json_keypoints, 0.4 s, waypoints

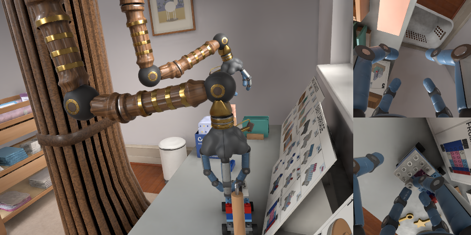R 589 -198 111, 0 0 -100, 24 -97 0, 100, tips 0 -85 179, 15 0 180, 0 35 179, -15 0 180. L 498 603 219, 25 24 -94, -90 42 -13, 80, tips 0 50 179, 50 0 179, 0 -50 179, -50 0 179. Camera 752 -835 526, -40 87 -29, 92 38 -13
{"right": {"points": [589.2, -197.6, 230.9, 575.0, -139.6, 110.8, 603.2, -256.0, 111.0], "thumb": [0.0, -84.6, 179.0], "index": [15.2, 0.3, 180.1], "middle": [-0.1, 34.8, 179.0], "ring": [-15.0, 0.3, 180.1]}, "left": {"points": [468.4, 574.0, 331.2, 453.5, 623.7, 212.0, 542.9, 581.6, 225.0], "thumb": [0.0, 49.6, 178.6], "index": [49.7, 0.0, 178.7], "middle": [0.0, -49.6, 178.9], "ring": [-49.7, 0.0, 178.9]}}

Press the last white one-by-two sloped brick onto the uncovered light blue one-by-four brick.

{"right": {"points": [588.8, -196.3, 223.8, 574.8, -138.4, 103.6, 603.1, -254.8, 103.9], "thumb": [0.0, -84.9, 179.2], "index": [3.0, 0.7, 173.8], "middle": [-0.1, 34.3, 179.1], "ring": [-2.8, 0.1, 173.8]}, "left": {"points": [468.1, 574.3, 330.8, 453.2, 624.0, 211.6, 542.7, 581.9, 224.6], "thumb": [0.0, 49.7, 178.6], "index": [49.8, 0.0, 178.6], "middle": [0.0, -49.3, 178.8], "ring": [-49.3, 0.0, 178.8]}}
